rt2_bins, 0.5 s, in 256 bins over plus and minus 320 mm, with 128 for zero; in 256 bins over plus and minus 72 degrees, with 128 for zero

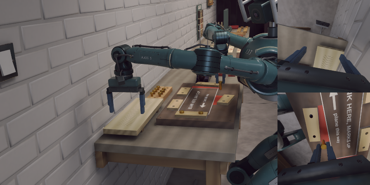R 249 -95 115, 1 -11 -99, 100 0 1, 19. L 546 407 126, 0 -1 -100, 100 0 0, 110. Base. Camera 114 1540 523, 31 -91 -27, -95 -30 -6

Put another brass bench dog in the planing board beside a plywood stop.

0 117 132 123 128 128 128 233 128 128 128 128 128 128 0 128 128 128
